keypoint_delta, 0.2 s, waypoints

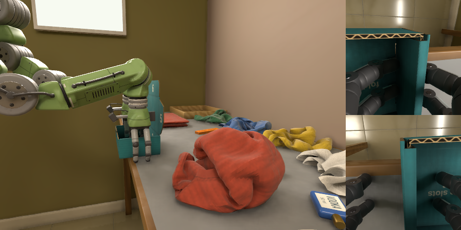R -109 225 637, 0 100 3, -29 -3 96, 77, tips 19 -46 147, 18 47 147, -18 46 146, -18 -47 147. L -181 214 838, -9 95 29, -29 -31 91, 8, tips 18 13 144, 18 -12 144, -18 -11 144, -18 12 144. Base. Camera 241, 0 16 99, 100 0 0

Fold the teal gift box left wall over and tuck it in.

R498512500494498510504502480i500489500m500500500r500507501 L502501500497499504500502496t500500500i500499500m500499500r500501500 B500500500
